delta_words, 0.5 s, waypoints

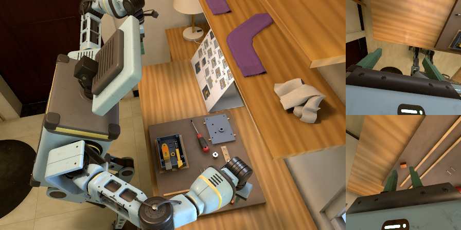R 153 1062 442, 0 100 0, -84 0 54, 32. L -208 828 1111, 0 100 0, 13 0 -99, 110. Base. Camera 1152, -6 78 63, 100 7 0

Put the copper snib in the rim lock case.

R down 46 away 1 tipaway 0 L right 0
